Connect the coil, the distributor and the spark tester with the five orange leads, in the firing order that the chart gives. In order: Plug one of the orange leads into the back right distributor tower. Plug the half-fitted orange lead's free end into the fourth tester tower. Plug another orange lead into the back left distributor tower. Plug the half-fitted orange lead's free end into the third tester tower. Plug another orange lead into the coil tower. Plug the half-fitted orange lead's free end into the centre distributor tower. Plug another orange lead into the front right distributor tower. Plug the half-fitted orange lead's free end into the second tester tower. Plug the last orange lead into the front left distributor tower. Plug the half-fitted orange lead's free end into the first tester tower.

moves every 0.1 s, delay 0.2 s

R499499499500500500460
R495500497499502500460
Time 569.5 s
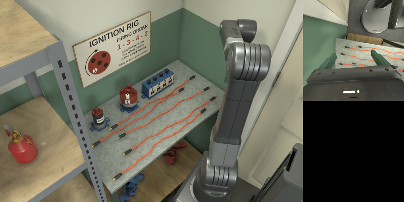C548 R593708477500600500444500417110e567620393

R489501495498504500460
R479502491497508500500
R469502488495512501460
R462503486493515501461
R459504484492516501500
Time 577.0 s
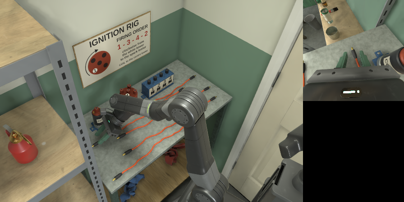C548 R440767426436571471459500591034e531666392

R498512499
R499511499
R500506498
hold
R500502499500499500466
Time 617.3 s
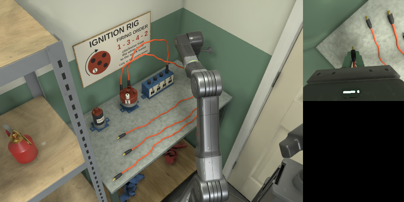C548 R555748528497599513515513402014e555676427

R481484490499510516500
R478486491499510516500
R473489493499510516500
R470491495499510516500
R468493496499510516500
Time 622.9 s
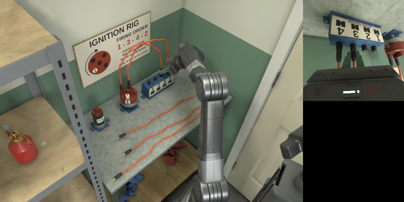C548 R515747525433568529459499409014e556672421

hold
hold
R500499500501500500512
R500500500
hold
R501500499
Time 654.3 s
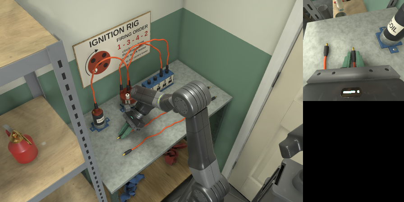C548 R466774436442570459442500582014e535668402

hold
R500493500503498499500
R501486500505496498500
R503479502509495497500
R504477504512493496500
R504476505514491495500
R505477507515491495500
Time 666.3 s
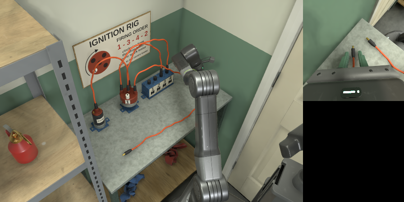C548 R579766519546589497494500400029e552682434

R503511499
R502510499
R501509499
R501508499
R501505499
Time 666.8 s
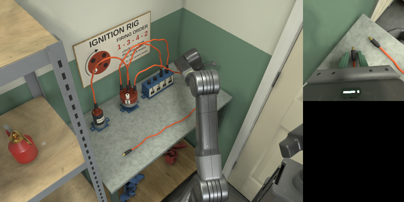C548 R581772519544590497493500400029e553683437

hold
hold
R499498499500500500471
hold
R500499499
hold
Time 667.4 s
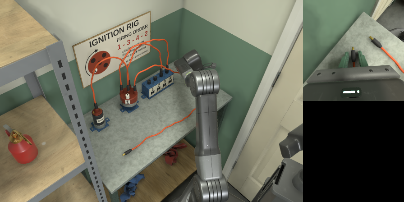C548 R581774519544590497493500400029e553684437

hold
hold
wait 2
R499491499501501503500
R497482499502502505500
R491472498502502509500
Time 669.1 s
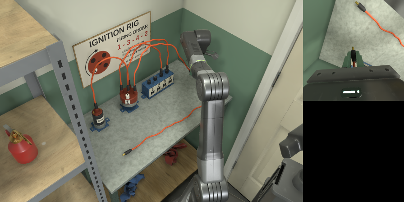C548 R552741517486599509475505403014e557671419

R454492495504504518500
R453494495504505518500
R453494495505505518500
R457497496504504516500
R462499499504503515500
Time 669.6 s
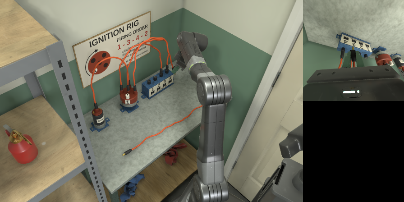C548 R526737515455587520465503406014e555668411

R467504503503503513500
R472508506502503510500
R478509507502502508500
R485507505502502506500
R492503502
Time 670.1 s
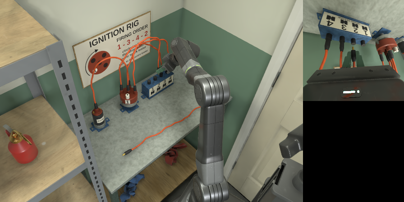C548 R510739517439575526460499408014e554668411

R497500500501500501500
hold
hold
hold
hold
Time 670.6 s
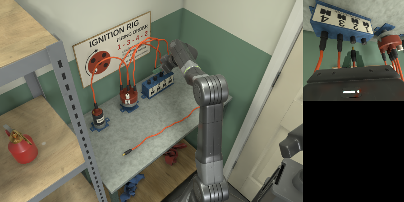C548 R507740518436572528459499409014e553668413

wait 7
R500504498500500499500
R500509497499500499500
R500510497499500499500
R500508498
R500507498
R500508499
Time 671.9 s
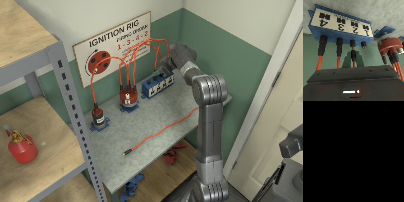C548 R507744518437573527459499409014e552669414

R500510499
R500510499
R500512499
R500514499
hold
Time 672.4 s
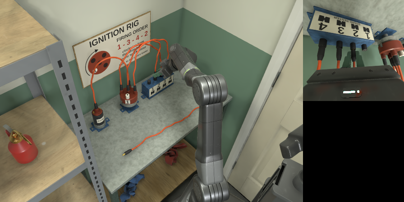C548 R507747518437572528459499409014e552669415

R500509499
R500504499
R500498499
R500497499
hold
hold
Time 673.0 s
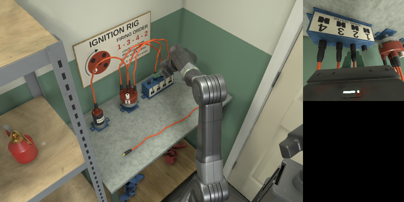C548 R507748518437573527459499409014e552670415

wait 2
R500498499501500500512
R500499499
hold
R501499498
R507497496498502500500
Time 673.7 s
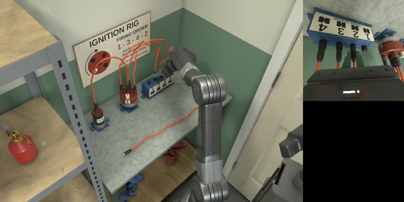C548 R507748518438573527459499409014e552669415

R516494492496503500500
R528489484494506499500
R536485476491509498516
R524491474488510498500
R511498474486511498500
R500501472486512498500
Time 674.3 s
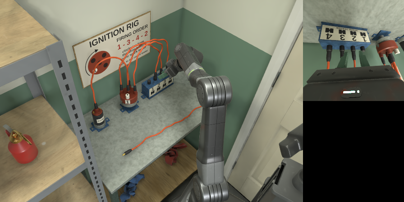C548 R518743510441576526449490415034e556665406

R493502472486512498500
R490503472486511498500
R489503472486511498500
R489503471487512498500
R489503471487512498500
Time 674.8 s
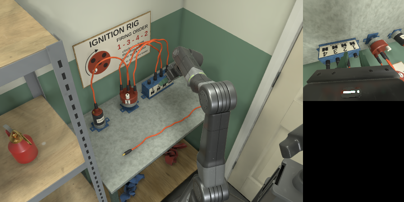C548 R516744496448584517431471433034e555663397

R489502471487512499500
R489502472486512499500
R489503471486511498500
R489503472487511498500
R489502472487512499500
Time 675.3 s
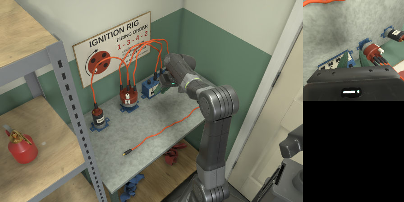C548 R510746480454588506418459461034e555661390

R489502471486512499500
R489502471486512498500
R489502471487511498500
R489502472487511499500
R489502472486512499500
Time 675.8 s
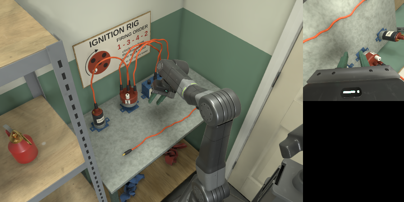C548 R504748465456590493411456492034e555660385

R488501472486512499500
R488501472487511499500
R489502472487511498500
R488502472486512498500
R488502472486512499500
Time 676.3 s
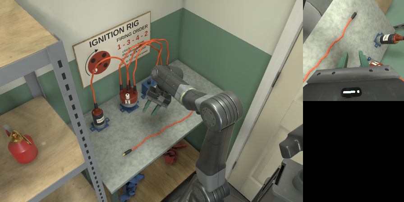C548 R497749449456587481411460523034e555659381

R489501472487512499500
R489501471487512499500
R488501472486511499500
R488501473486511498500
R488502474487512498500
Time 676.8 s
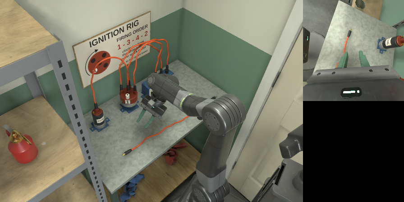C548 R490750434452582469419472552034e557659378

R488506475487512499500
R489512479487512499500
R490518484488511499500
R491521490489509499500
R494518494492507499500
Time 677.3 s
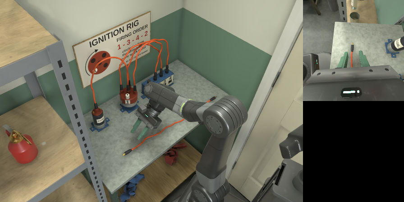C548 R484754421446575461433491574034e556659378

R497513497495505500500
R499506498
hold
hold
R496504497500500500494
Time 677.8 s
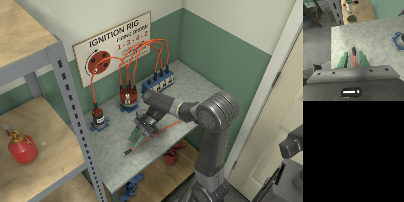C548 R481762419443571458441500581034e552660382

R492509495500499499500
R490512493
R489514491
R491513493
R494511495
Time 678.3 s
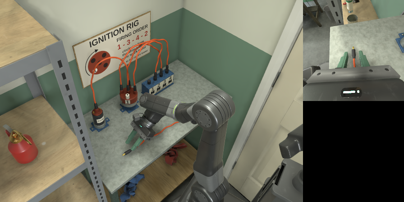C548 R477767416444571458440500580028e549660384

R496511497
R498510498
R499510499
R499509498
R500505498
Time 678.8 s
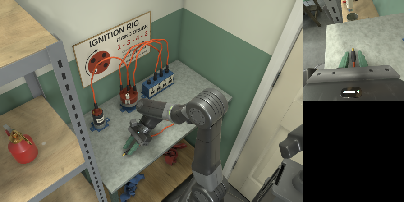C548 R475773414444571458440500580028e545662387

hold
R500502499500500500472
hold
hold
R500502499500500499500
hold
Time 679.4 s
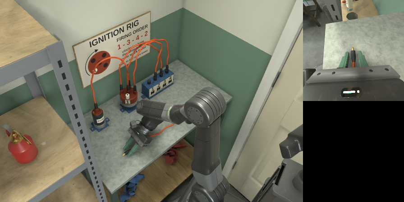C548 R474774414444571458440500580014e544662388

R500502499500500500500
hold
hold
R500494499502498499500
R500486500505497498500
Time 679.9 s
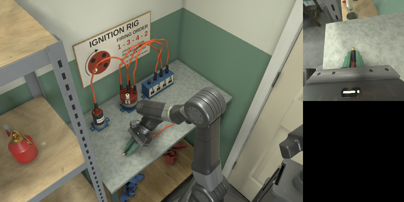C548 R474774414444571457440500580014e544662388

R501478504509495497500
R502475507512493496500
R502475510514491496500
R501475512515490496500
R501476512515491495500
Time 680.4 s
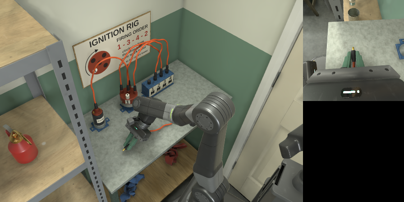C548 R475763417453581465431490571014e551660379

R502476512516491495500
R502475513516491495500
R501475513515490495500
R501477514515490495500
R501479515515491495500
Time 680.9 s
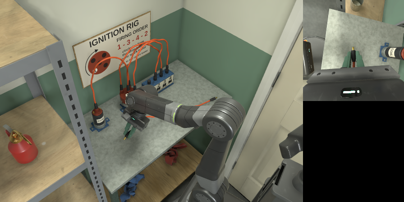C548 R476749424466593484418479553014e556659373

R501480517515491496500
R501482518516490496500
R500484520516490495500
R500486522515491495500
R500488524515491495500
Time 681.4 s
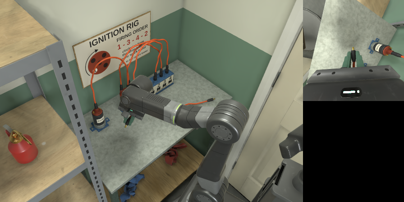C548 R476739434476597506408475529014e558658372

R501490525516491495500
R501493527516491495500
R500494529516490496500
R500495530516490496500
R500496530516491495500
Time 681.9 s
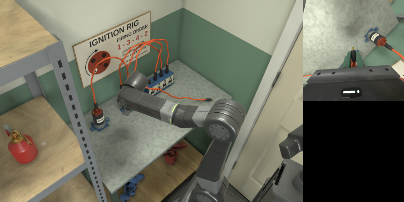C548 R476734449481593530402479505014e556659373

R499496530516491495500
R499496531516491496500
R498499530515491496500
R497502530515491496500
R495506528514492496500
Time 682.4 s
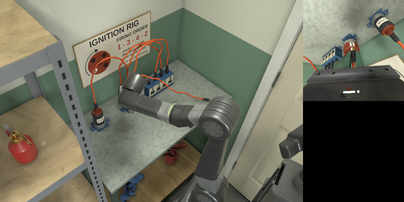C548 R475732466482583553402490483014e552659376

R494509524512493496500
R495508519509494497500
R497505512506496499500
R498502505503498500500
R500500501
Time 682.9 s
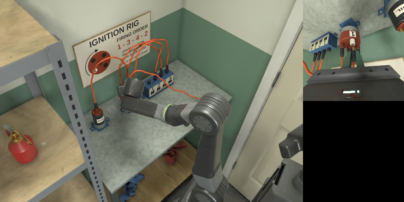C548 R473736478479573566405500470014e546660381

hold
hold
hold
hold
hold
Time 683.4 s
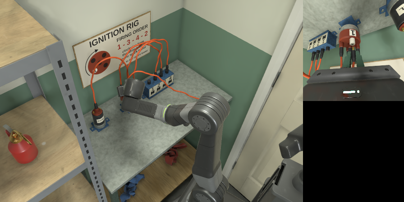C548 R473736478479572566405500469014e546660381

hold
hold
hold
hold
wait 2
R501503500502500500500
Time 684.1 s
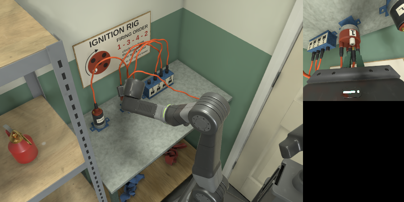C548 R473736478479572566405500469014e546660381

R502507500
R501509500502500500500
R501508500
R500508500
R501508500
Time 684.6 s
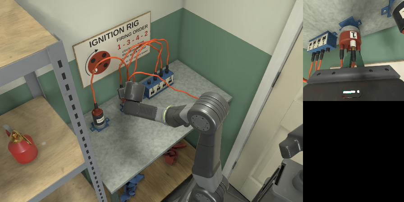C548 R473739479479570568405501469014e545661381

R501510500
R500510500499500500500
R500512500
R500514500
hold
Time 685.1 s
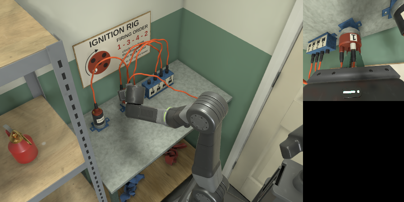C548 R473742479478569569405501469014e544661382

hold
R500504500
R500498500
R500497500
hold
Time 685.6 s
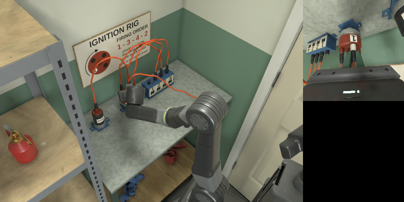C548 R473742479479570568405501469014e544661382

hold
hold
hold
hold
hold
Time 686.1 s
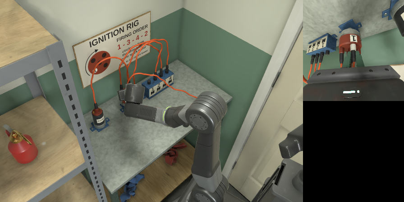C548 R473742479479571567405501469014e544661382

R501498500501500501512
R501499500
hold
R501499498
R503498492500499499500
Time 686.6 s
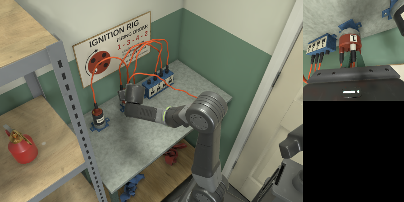C548 R473742479478570568405500469026e544661382

R506495484499498498500
R512492474497497496500
R520491468495495494508
R531494472493492492500
R541498480491490490500
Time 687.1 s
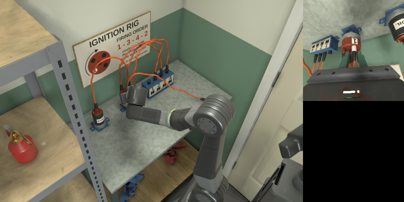C548 R478739468479574564407505464026e553659375

R546502490491489488500
R547504498491489488500
R547506501490489488500
R547505501490489488500
R547505502491489488500
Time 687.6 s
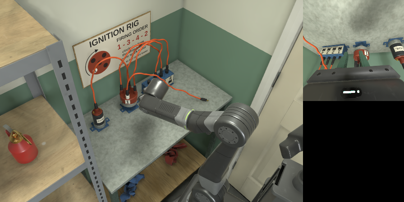C548 R500739463483586548417514446034e563658368

R547505503491489488500
R546505505491490488500
R545505507491490488500
R543505510491489488500
R542505513491489488500
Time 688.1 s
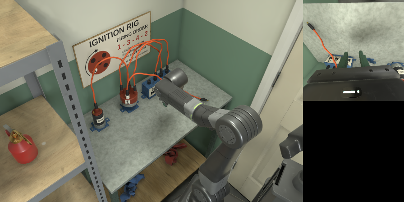C548 R525742465494595530434519427034e565658367

R540505516491489488500
R539505519491489488500
R536505524491489488500
R534505529491490488500
R532505533491490488500
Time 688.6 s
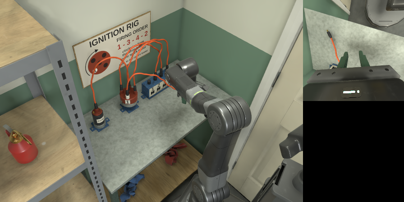C548 R549745474512599512458516411034e559659381

R530504535492489488500
R529506534492489488500
R528510531492489488500
R524518522492490489500
R519524511494492491500
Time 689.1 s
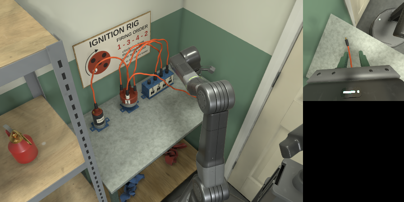C548 R565749493532595500480507402034e554665405

R513522503496494493500
R508516500498496496500
R504508499499498498500
hold
hold
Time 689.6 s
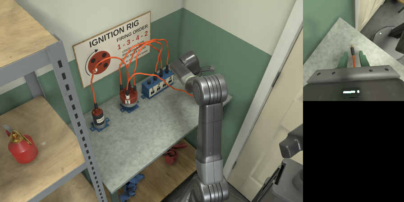C548 R572759496542591496491500400034e552669414

R502505500500498500494
R504511501500496501500
R506516501500494501500
R507518501500494501500
R505516500500495501500
